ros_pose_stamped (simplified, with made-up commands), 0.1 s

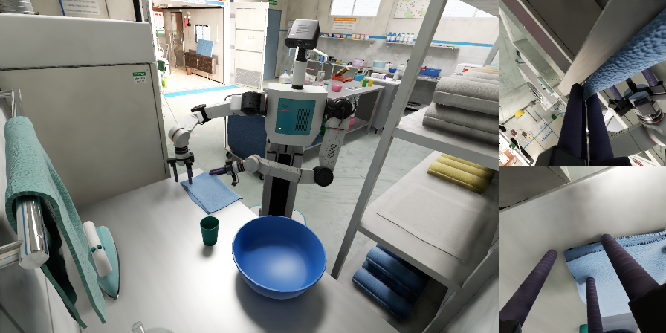R 348 -548 873, 9 9 -99, -96 27 -7, 80. L 255 -432 864, 9 -94 -32, 88 -8 48, 10. Camera 1373 -169 1591, -86 -4 -51, -8 100 6
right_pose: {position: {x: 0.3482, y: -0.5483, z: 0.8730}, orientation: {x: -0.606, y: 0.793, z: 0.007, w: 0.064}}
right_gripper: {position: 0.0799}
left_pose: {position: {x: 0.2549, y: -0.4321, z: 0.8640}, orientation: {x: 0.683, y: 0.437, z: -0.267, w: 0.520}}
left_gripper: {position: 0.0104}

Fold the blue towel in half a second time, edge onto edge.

right_pose: {position: {x: 0.3441, y: -0.5457, z: 0.8702}, orientation: {x: -0.601, y: 0.797, z: 0.008, w: 0.059}}
left_pose: {position: {x: 0.2550, y: -0.4324, z: 0.8637}, orientation: {x: 0.683, y: 0.437, z: -0.267, w: 0.521}}
left_gripper: {position: 0.0000}
